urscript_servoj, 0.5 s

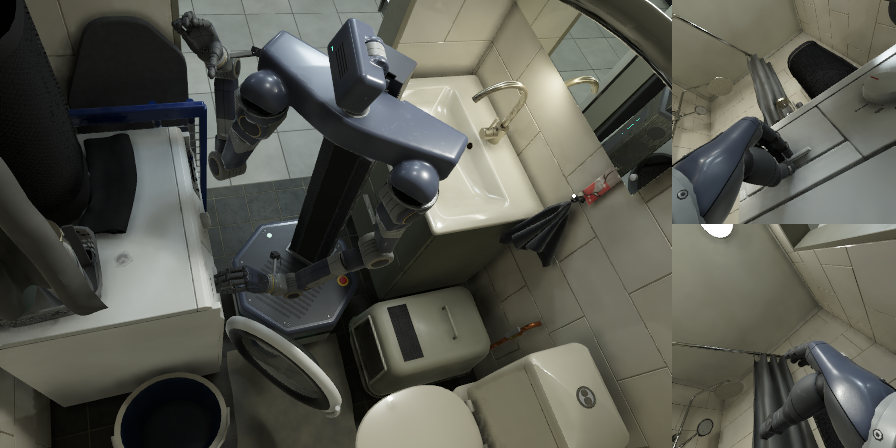R joints 90 20 28 136 131 -57 20, 140 -344 1332, 82 41 41, -15 -54 83, 96, tips 15 -12 123, 21 106 124, 4 106 125, -13 107 122, -28 104 102. L joints -36 1 -10 45 -4 70 4, 365 -128 746, 63 -76 -17, -11 13 -99, 4, tips 15 -36 125, 21 -56 125, 4 -56 125, -12 -56 122, -28 -52 109. Torso joints 540. Camera 842 187 2171, -51 -7 -86, -48 85 21
servoj([1.5790, 0.3550, 0.4931, 2.3725, 2.2896, -0.9934, 0.3463]) # right
rq_move(0) # right
set_thumb([0.015, -0.012, 0.123]) # right
set_index([0.021, 0.106, 0.124]) # right
set_middle([0.004, 0.106, 0.125]) # right
set_ring([-0.013, 0.107, 0.122]) # right
set_little([-0.028, 0.104, 0.102]) # right
servoj([-0.6248, 0.0243, -0.1801, 0.7927, -0.0634, 1.2298, 0.0643]) # left
rq_move(243) # left
set_thumb([0.015, -0.036, 0.125]) # left
set_index([0.021, -0.056, 0.125]) # left
set_middle([0.004, -0.056, 0.125]) # left
set_ring([-0.012, -0.056, 0.122]) # left
set_little([-0.028, -0.052, 0.109]) # left
set_torso([0.540])

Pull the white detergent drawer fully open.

servoj([1.5795, 0.3559, 0.4932, 2.3722, 2.2896, -0.9934, 0.3471]) # right
servoj([-0.6240, 0.0204, -0.1799, 0.7973, -0.0638, 1.2320, 0.0626]) # left
rq_move(255) # left
set_thumb([0.019, -0.074, 0.106]) # left
set_index([0.020, -0.038, 0.118]) # left
set_middle([0.005, -0.045, 0.120]) # left
set_ring([-0.011, -0.050, 0.119]) # left
set_little([-0.028, -0.053, 0.109]) # left
